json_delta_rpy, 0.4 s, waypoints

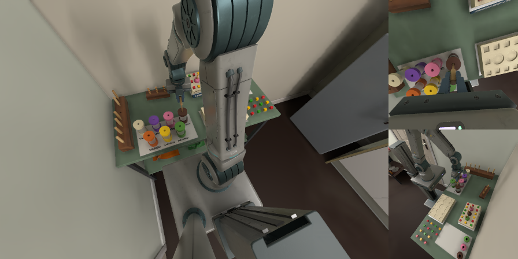R 450 31 207, -1 -1 -100, -20 -98 1, 13. Base. Camera -15 128 734, 45 -17 -88, -35 -94 0

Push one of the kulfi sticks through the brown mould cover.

{"arm": {"position": {"x": -0.5, "y": 0.0, "z": -47.8}, "rotation": {"roll": 0.0, "pitch": 0.1, "yaw": -0.1}, "grip": 0.07}, "base": {"forward": 0.2, "left": 0.0, "turn_left": 0.0}}
